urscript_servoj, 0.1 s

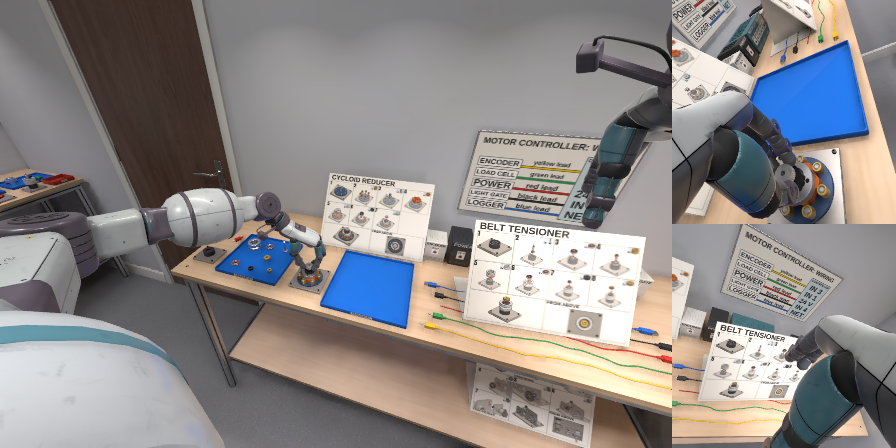R joints 99 21 -50 106 51 -115 60, 694 0 483, 0 0 -100, 100 0 0, 119, tips 21 -13 152, 30 130 154, 6 130 155. L joints 33 79 -27 89 109 -50 -51, 613 588 74, 3 -1 -100, -75 66 -3, 17, tips 21 -39 153, 34 -77 155, 9 -76 154. Torso joints 518. Camera 155 59 663, 64 56 -53, 66 -75 0
servoj([1.7231, 0.3749, -0.8647, 1.8506, 0.8880, -2.0110, 1.0451]) # right
rq_move(0) # right
set_thumb([0.021, -0.013, 0.152]) # right
set_index([0.030, 0.130, 0.154]) # right
set_middle([0.006, 0.130, 0.155]) # right
servoj([0.5687, 1.3831, -0.4666, 1.5564, 1.9006, -0.8701, -0.8884]) # left
rq_move(219) # left
set_thumb([0.021, -0.039, 0.153]) # left
set_index([0.034, -0.077, 0.155]) # left
set_middle([0.009, -0.076, 0.154]) # left
set_torso([0.518])

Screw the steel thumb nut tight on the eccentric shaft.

servoj([1.7213, 0.3761, -0.8645, 1.8506, 0.8885, -2.0099, 1.0444]) # right
servoj([0.7363, 1.2503, -0.4895, 1.3876, 1.9378, -1.2383, -1.2836]) # left
rq_move(251) # left
set_thumb([0.023, -0.048, 0.150]) # left
set_index([0.033, -0.071, 0.153]) # left
set_middle([0.009, -0.072, 0.152]) # left
